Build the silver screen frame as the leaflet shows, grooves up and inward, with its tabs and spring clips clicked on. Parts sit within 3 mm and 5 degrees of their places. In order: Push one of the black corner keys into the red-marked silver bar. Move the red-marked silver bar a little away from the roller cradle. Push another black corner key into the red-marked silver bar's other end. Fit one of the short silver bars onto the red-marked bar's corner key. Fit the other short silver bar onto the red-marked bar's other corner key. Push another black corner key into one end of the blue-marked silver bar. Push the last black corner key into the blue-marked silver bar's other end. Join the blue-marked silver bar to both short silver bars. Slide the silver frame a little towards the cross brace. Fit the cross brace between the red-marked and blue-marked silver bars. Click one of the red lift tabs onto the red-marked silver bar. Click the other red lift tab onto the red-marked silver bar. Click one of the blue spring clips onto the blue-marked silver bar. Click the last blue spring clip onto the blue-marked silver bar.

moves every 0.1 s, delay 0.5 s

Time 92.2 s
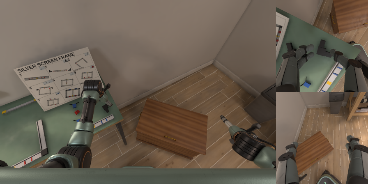C556 R623657302546573550563513423126t500425646i512574647m488574647e631578211 L449680353503599517577508437042t500530646i512471647m488471647e447621261 E500556

L499502499
L499500499501500500500
L499500499
hold
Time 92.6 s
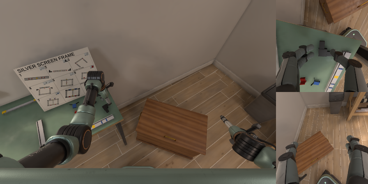C556 R623658302546573550563513423126t500425646i512574647m488574647e631578211 L449683355503600497564496423042t500530646i512471647m488471647e446613278 E500556

hold
hold
L500504499t500494500i500505500m500505500
L501508500
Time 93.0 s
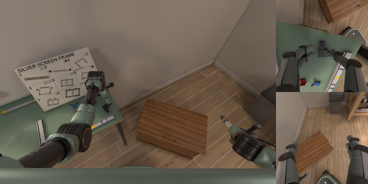C556 R623658302546573550563513423126t500425646i512574647m488574647e631578211 L449684355502600497564496423042t500530646i512471647m488471647e446613278 E500556

L501511500i500505500m500505500
L500513500500501500500t500494500i500505500m500505500
L499512500t500494500i500505500m500505500
L499509500t500494500i500505500m500505500
L499505499t500494500i500505500m500505500
Lt500494500i500505500m500505500
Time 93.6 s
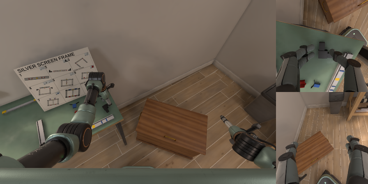C556 R623658302546573550563513423126t500425646i512574647m488574647e631578211 L450686356502600497564496423036t500527646i512474647m488474647e446613279 E500556

Lt500494500i500505500m500505500
Lt500499500i500505500m500505500
Lt500497498i500502499m500502499
Lt500493497i500504498m500504498
